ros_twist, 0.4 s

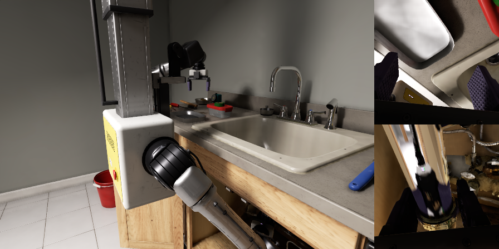R 581 -118 467, 86 51 0, 51 -86 0, 52. L 449 304 1081, 0 -1 -100, 68 -73 0, 94. Base. Camera -187 -741 1187, 46 85 -25, 88 -47 -1

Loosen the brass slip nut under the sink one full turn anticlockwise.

right_twist: {linear: {x: -0.001, y: 0.001, z: 0.000}, angular: {x: 0.00, y: 0.00, z: -0.04}}
right_gripper: {position: 0.070}
left_twist: {linear: {x: 0.000, y: 0.000, z: 0.000}, angular: {x: 0.00, y: 0.00, z: 0.00}}
left_gripper: {position: 0.094}
cmd_vel: {linear: {x: 0.000, y: -0.001}, angular: {z: -0.001}}
